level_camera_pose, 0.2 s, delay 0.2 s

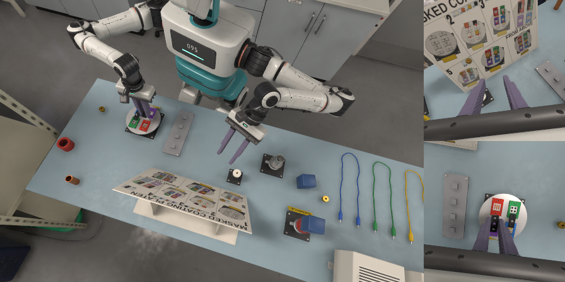R -249 792 475, -1 100 -5, -96 0 28, 18. L 83 718 259, -38 82 -43, -75 1 67, 44. Base. Camera 910, 4 92 40, 100 -4 0
R438698369499600495404500528018 L521680315462582457425501567044 B500500500

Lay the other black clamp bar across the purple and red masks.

R437705369499600495404500529000
